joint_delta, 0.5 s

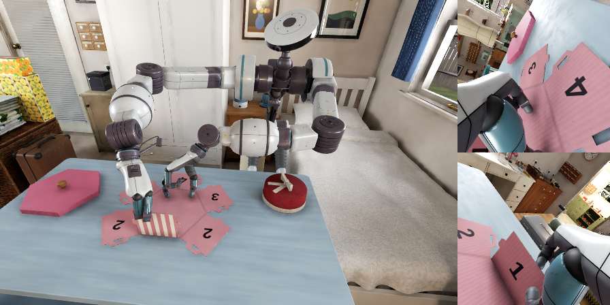R joints -48 119 71 78 108 -38 -22, 890 -455 942, 14 -1 -99, 85 51 12, 19, tips 24 28 133, 26 81 133, 8 55 93. L joints 111 -5 -91 84 44 -55 11, 703 -406 869, 48 6 -88, -18 98 -3, 45, tips 15 -13 152, 21 -103 153, 8 -54 93. Torso joints 372. Camera 1352 -170 1461, -85 -6 -52, -9 100 2

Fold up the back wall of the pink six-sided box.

R459464552500621422201502t500499500i498506503m500500500 L490503497492496519495485t504495501i501499500m500500500 T501
